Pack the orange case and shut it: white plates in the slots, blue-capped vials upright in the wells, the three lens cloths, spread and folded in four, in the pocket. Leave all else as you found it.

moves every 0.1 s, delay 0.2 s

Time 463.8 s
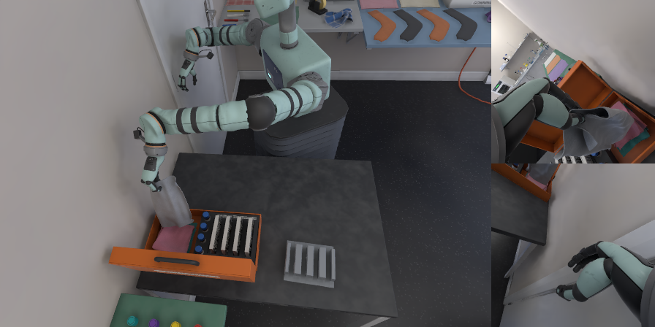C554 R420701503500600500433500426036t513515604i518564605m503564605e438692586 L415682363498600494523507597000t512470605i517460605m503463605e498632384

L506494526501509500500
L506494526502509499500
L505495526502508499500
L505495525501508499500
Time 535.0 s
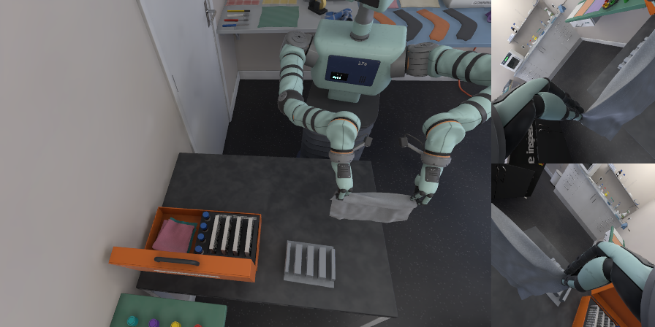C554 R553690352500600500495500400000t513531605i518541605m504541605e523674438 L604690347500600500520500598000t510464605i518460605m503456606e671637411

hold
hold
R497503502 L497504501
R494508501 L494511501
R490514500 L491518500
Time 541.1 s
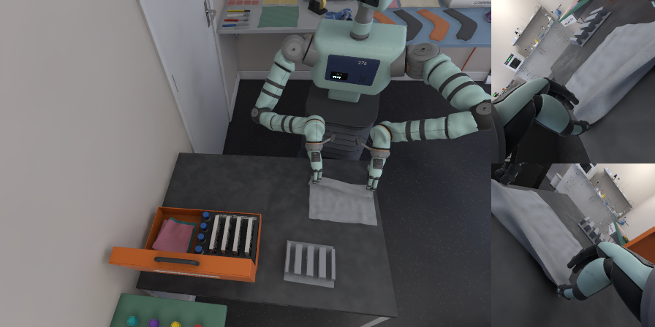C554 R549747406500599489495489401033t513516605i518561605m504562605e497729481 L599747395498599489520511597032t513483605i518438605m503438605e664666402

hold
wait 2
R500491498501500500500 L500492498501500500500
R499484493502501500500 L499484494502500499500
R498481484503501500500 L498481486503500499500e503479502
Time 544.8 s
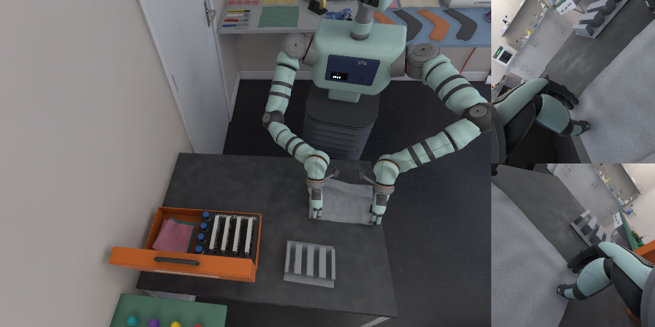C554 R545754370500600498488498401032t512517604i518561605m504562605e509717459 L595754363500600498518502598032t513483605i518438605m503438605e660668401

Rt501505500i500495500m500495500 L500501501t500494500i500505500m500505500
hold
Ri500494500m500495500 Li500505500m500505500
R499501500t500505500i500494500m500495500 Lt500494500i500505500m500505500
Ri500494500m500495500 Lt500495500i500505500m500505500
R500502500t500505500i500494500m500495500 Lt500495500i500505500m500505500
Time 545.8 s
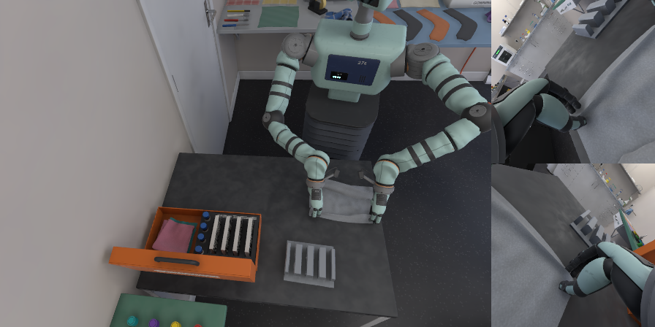C554 R545754370500600498488498401013t512525605i518549606m504551605e509716458 L595754363500600498518502598012t512473605i518449605m503449605e660668401

Rt500505500i500493499m500495500 Lt500493500i500506500m500506500
R499502501t500506500i500493498m500495500 Lt501493499i500506499m500506499
Rt500507499m500494499 Lt501491499i500507498m500507499
Rt500503499m500494499 Lt501496499i500507498m500507499
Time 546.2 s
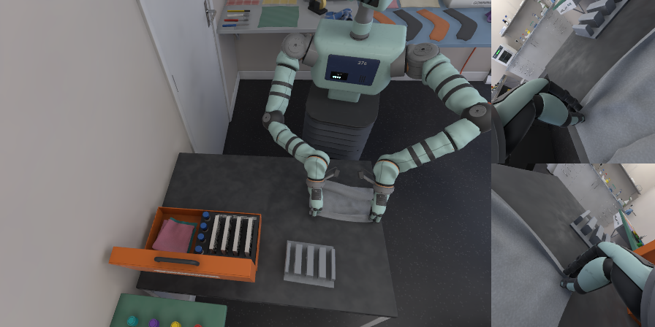C554 R545754370500600498488498401004t512528605i518543606m504545606e509717458 L595754363500600498518502598001t512468606i518455606m503455606e660668401

Rt501505499i499497499m500498500 L500501501t501492498i499504499m501503499
Rt501513496i499492497m500498498 L500501501t502481494i498511496m501507496
R500502501t502521493i498488495m500496497 Lt503473490i498515493m501509495
Rt503525490i498484493m500494496 Lt504471489i498517493m501511495
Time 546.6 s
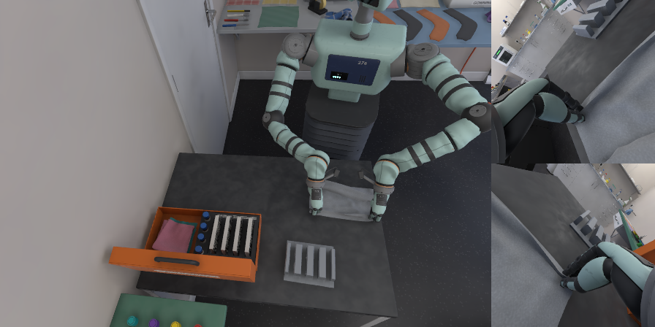C554 R545754370500600498488498401001t512528605i518542605m504541605e509717458 L595753363500600498518502598000t512468606i518457606m503457607e660668401

R499501501t503525490i497485493
Lt504472489
R499502501
hold
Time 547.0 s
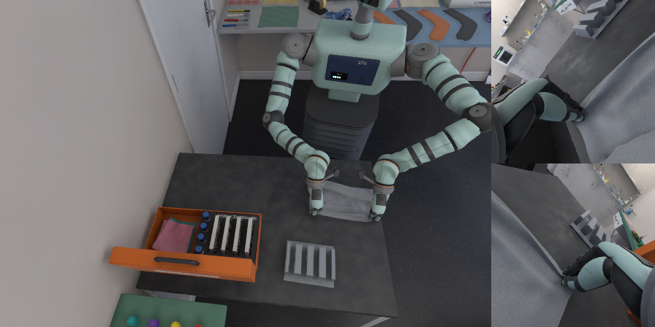C554 R545754370500600498488498401000t512530605i518541605m503541605e509717458 L595753363500600498518502598000t512467606i518457606m506457607e660668401

L500501501
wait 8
R499501501
hold
R499502501
hold
hold
R499496502 L500494502
R499488503 L500487503
R500478504 L501478504500500501500
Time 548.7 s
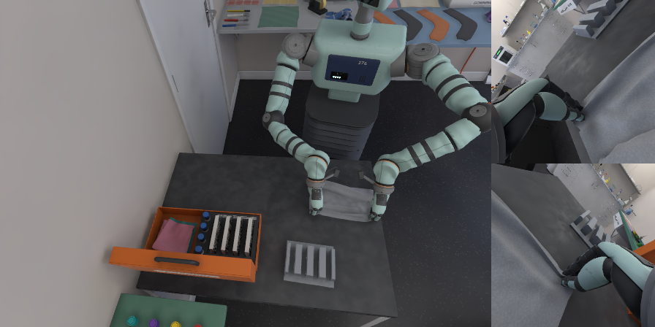C554 R545753370500600498488498401000t512530605i518541605m503541605e509717459 L595753363500600498518502598000t512467606i518457606m507457607e660667401

R500471506 L501472507
R500469507 L501469507500501500500
R501469506 L501469506
R502469505501499500500 L501470505e505480504
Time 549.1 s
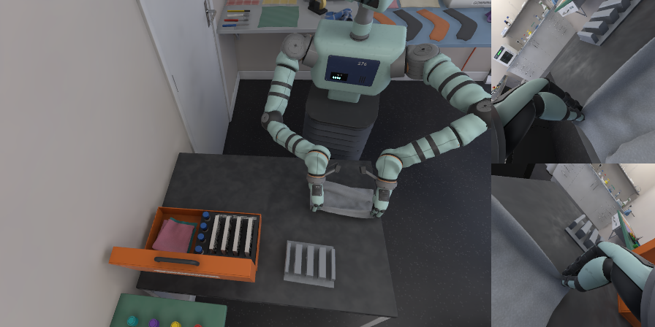C554 R545744372500600498488498401000t512531605i518541605m502541605e508715458 L595744365499600498518502598000t512467606i518457606m507457607e664660402

R502469504 L502470504501500500500e505479505
R503470504501499500500 L503470504
R503469504 L504469505
R504470504501499500500 L504469505501501500500
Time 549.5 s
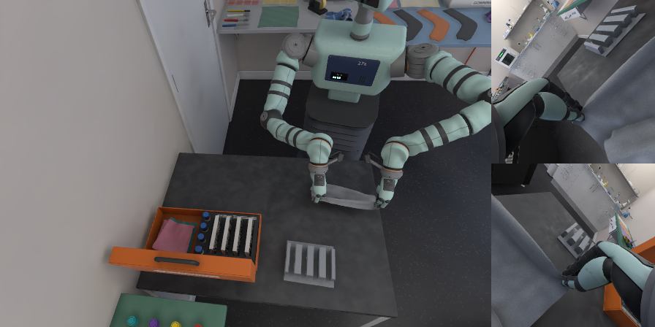C554 R545733373500600498489498401000t512531605i518541605m502541605e507712456 L596732366499600498519502598000t512467606i518457606m507457607e666654404

R504469503 L503469505
R503469503501498501500 L504470504
R503469502 L504470502501500499500
R504470498500499500500 L504470498
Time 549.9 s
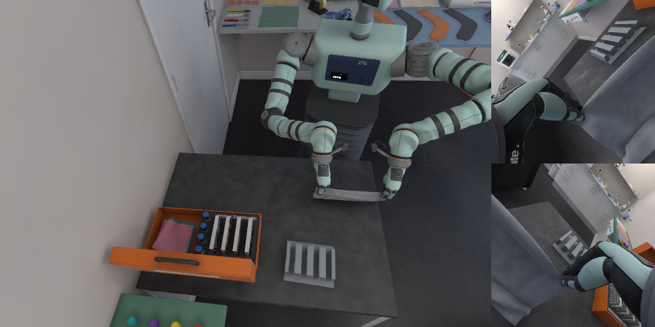C554 R547718375500600499491499400000t512531605i518541605m502541605e509705451 L598718368499600499520501598000t512467606i518457606m507457607e671644408

R504471494 L504470495m497510494
R505472491500499500500 L505471491
R506473488 L506473488
R505474485 L505475486
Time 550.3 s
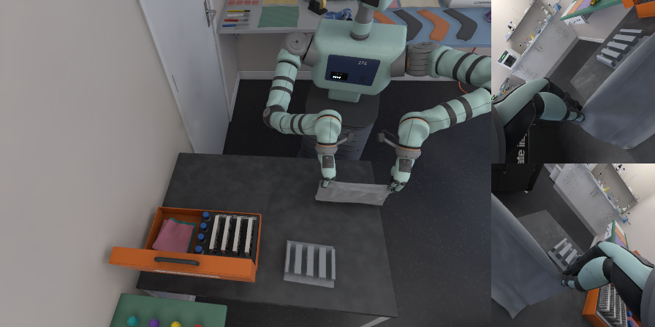C554 R549705372500600500493500400000t512531605i518541605m502541605e512697446 L600705366500600500520500598000t512467606i518457606m506457607e674639411

R504476483500499500500 L505476484
R504480480 L504479480e496494501
R503484478499499500500 L504484478
R502488478 L503488478
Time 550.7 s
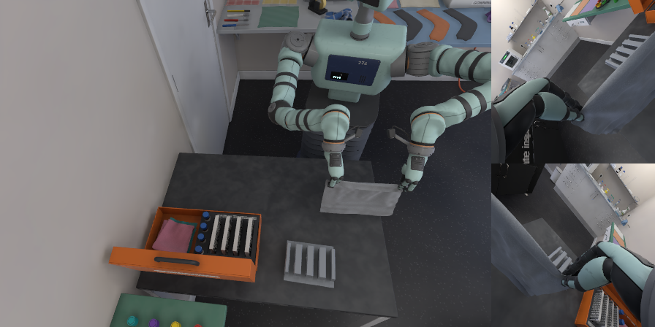C554 R552695365500600501494501400000t512531605i518541605m502541605e517686441 L602695359500600500520500598000t512467606i518457606m504457607e674636413

R501491480499499500500 L502492480
R501494485 L501494486
R500496491 L501495491
R499497497 L500497496
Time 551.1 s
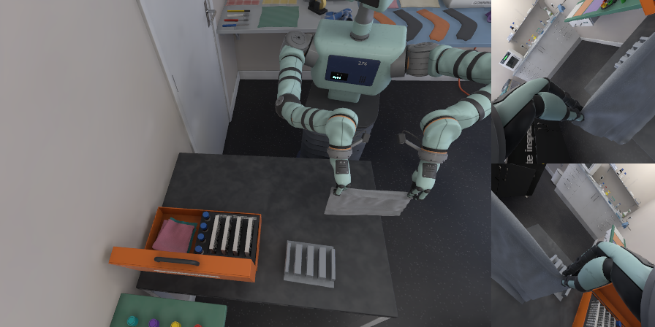C554 R553691355500600501495501400000t512531605i518541605m502541605e524677438 L604691349500600501520499598000t511467606i518457606m504457607e672637411

hold
L499498502
hold
hold
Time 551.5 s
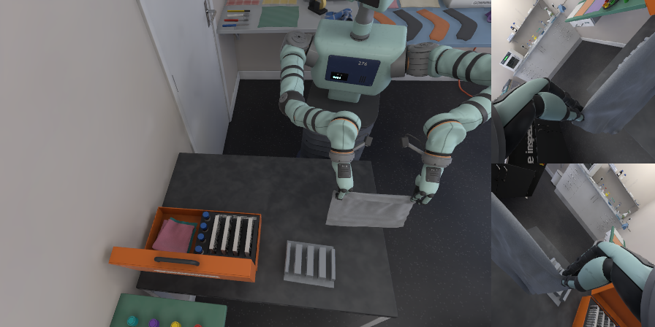C554 R553690353500600501495501400000t512531605i518541605m502541605e524675438 L604690347500600500520500598000t511467606i518457606m504457607e671637411

hold
hold
R499499503
hold
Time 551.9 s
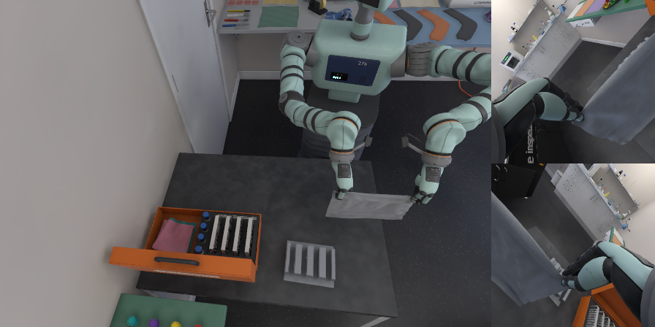C554 R553690353500600500495500400000t512531605i518541605m502541605e524676438 L604690347500600500520500598000t511467606i518457606m504457607e671637411

hold
hold
hold
hold
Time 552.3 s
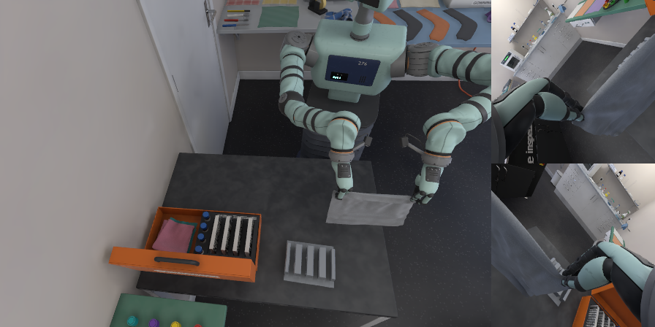C554 R553690353500600500495500400000t512531605i518541605m502541605e524676438 L604690347500600500520500598000t511467606i518457606m504457607e671637411

hold
hold
hold
hold
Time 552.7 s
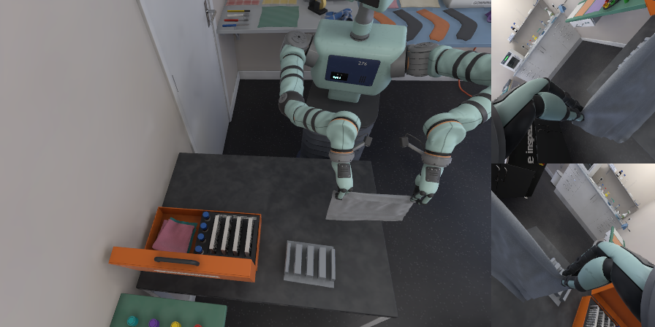C554 R553690353500600500495500400000t512531605i518541605m502541605e524676438 L604690347500600500520500598000t511467606i518457606m504457607e671637411

hold
hold
hold
hold
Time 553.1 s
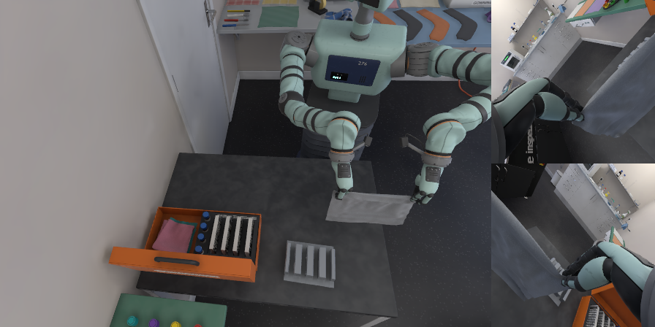C554 R553690353500600500495500400000t512531605i518541605m502541605e524676438 L604690347500600500520500598000t511467606i518457606m504457607e671637411

hold
hold
hold
hold
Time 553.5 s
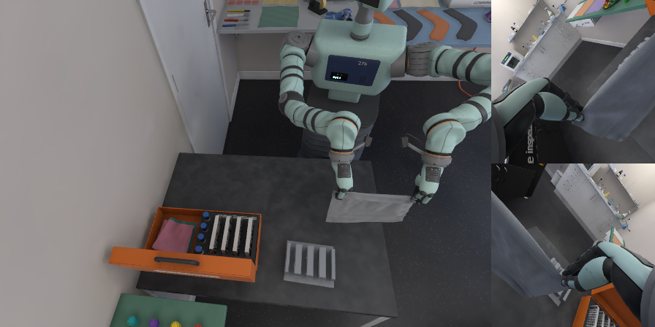C554 R553690353500600500495500400000t512531605i518541605m502541605e524676438 L604690347500600500520500598000t511467606i518457606m504457607e671637411

hold
hold
hold
hold
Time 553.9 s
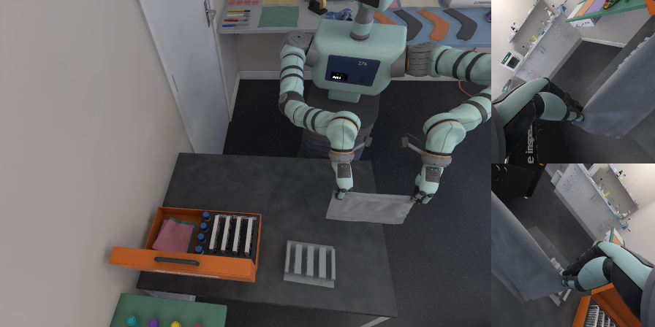C554 R553690353500600500495500400000t512531605i518541605m502541605e524676438 L604690347500600500520500598000t511467606i518457606m504457607e671637411

hold
hold
hold
hold
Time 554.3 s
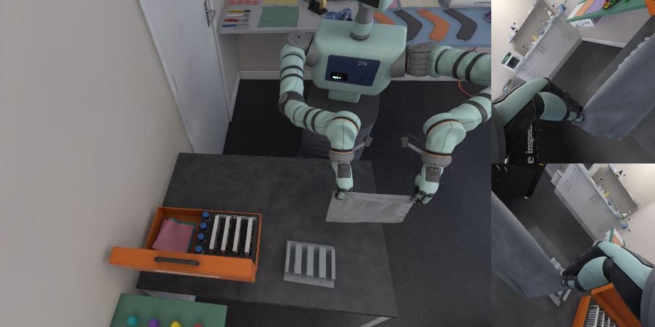C554 R553690353500600500495500400000t512531605i518541605m502541605e524676438 L604690347500600500520500598000t511467606i518457606m504457607e671637411

hold
hold
R498503500 L499504500
R498509498 L499510498
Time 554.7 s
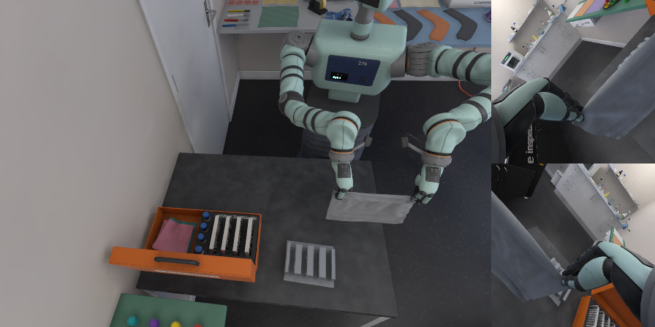C554 R553690353500600500495500400000t512531605i518541605m502541605e524676438 L604690347500600500520500598000t511467606i518457606m504457607e671637411

R498516496 L498516495
R497520495 L498521494
R497522498 L498524497
R499522503 L499523502
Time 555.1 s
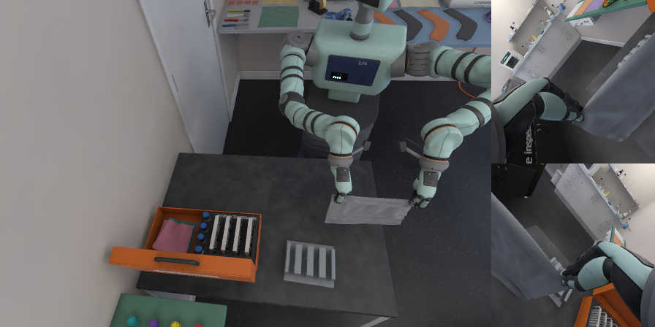C554 R553696351500600500495500400000t512531605i518541605m502541605e525678438 L603696345500600500520500598000t512467606i518457606m504457607e670641409

R500517512 L500518512
R501512522e484522507 L501513521
R501508527e480519508 L502508526
R501506527e484516508 L503505527
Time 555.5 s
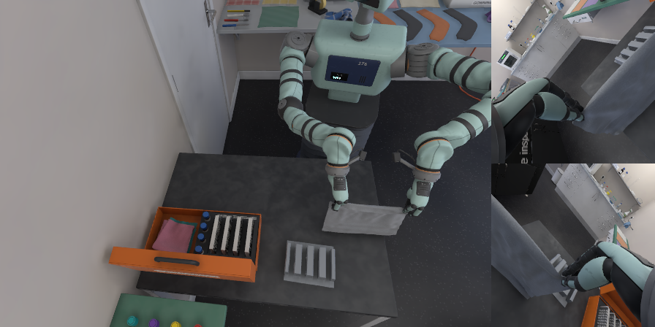C554 R553705353500600500495500400000t512531605i518541605m502541605e521687440 L603706347500600500520500598000t511467606i518457606m504457607e671644408

R502505527 L503504527
R502505528 L503505527
R502506527 L502506527
R502507526 L502507526
